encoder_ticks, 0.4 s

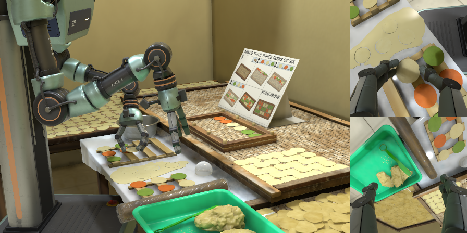R joints 3 6 117 7 -108 -87, 452 -260 228, 20 0 -98, 0 100 0, 126, tips 0 -75 146, 12 74 147, -12 74 147. L joints -36 12 109 42 -70 -11, 221 175 53, 6 -49 -87, -99 6 -11, 44, tips 0 31 145, 12 -28 146, -12 -33 147. Torso joints 497. Base. Camera 599 -1537 653, -12 96 -27, 99 11 -5
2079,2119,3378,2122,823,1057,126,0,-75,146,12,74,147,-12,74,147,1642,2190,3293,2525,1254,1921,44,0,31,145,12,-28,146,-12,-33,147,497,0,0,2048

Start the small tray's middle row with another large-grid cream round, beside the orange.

2079,2119,3378,2122,822,1057,126,0,-75,146,12,74,147,-12,74,147,1627,2356,3400,2623,1292,2141,28,0,25,144,12,-25,145,-12,-24,145,497,0,0,2048
